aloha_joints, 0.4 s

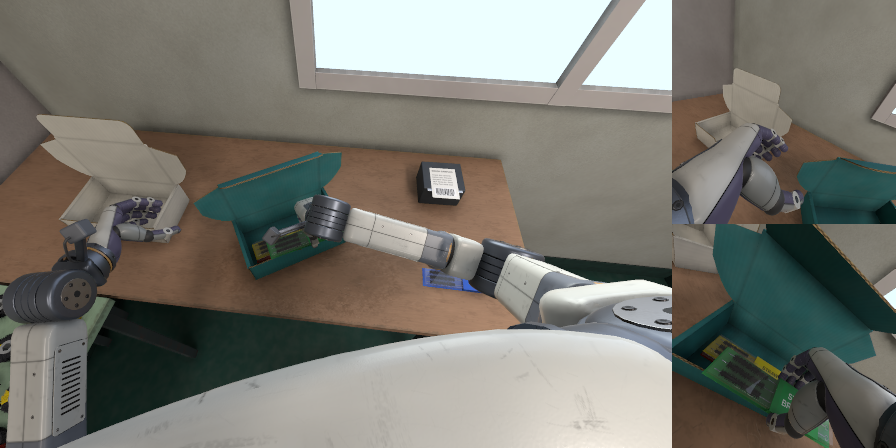R joints 31 25 -61 108 9 -80 56, 494 -44 105, -1 0 -100, 99 13 -1, 45, tips 14 12 125, 21 72 125, 4 73 125, -12 73 122, -27 90 109. L joints -8 24 7 124 35 -51 53, 519 242 236, 44 -66 -61, -87 -48 -10, 59, tips 16 -10 125, 21 -83 126, 4 -84 126, -13 -84 122, -28 -86 109. Torso joints 771. Base. Head -14 57. Camera 118 -17 719, 52 -13 -84, -24 -97 0
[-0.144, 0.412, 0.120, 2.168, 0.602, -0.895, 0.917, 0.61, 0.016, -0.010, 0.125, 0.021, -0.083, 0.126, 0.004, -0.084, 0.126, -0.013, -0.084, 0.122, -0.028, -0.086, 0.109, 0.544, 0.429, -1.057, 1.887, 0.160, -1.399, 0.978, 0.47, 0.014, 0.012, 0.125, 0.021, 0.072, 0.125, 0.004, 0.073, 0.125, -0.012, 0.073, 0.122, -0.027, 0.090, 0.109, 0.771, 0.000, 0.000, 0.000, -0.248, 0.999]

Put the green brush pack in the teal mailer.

[-0.145, 0.411, 0.120, 2.172, 0.600, -0.895, 0.917, 0.61, 0.015, -0.010, 0.125, 0.022, -0.084, 0.125, 0.004, -0.084, 0.126, -0.012, -0.084, 0.121, -0.028, -0.086, 0.109, 0.633, 0.278, -1.072, 1.684, 0.188, -1.326, 0.896, 0.32, 0.015, 0.027, 0.123, 0.021, 0.066, 0.124, 0.004, 0.068, 0.124, -0.012, 0.071, 0.121, -0.027, 0.091, 0.109, 0.771, 0.000, 0.000, 0.000, -0.247, 0.999]
